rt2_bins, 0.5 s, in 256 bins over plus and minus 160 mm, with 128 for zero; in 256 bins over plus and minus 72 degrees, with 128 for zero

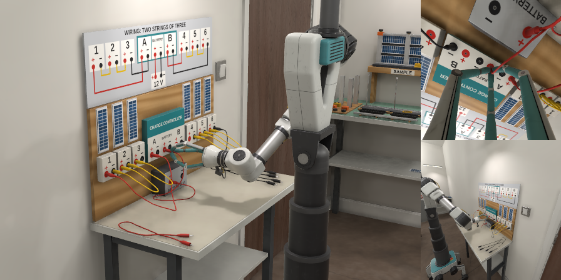R 615 -179 964, 100 0 -4, 0 100 0, 4, tips 0 -8 200, 8 6 200, -6 4 199. Base. Camera -625 1631 1631, 49 -83 -27, -86 -51 0

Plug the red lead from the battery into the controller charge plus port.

0 134 127 130 128 128 128 255 128 127 128 128 128 128 128 128 128 128 128 128
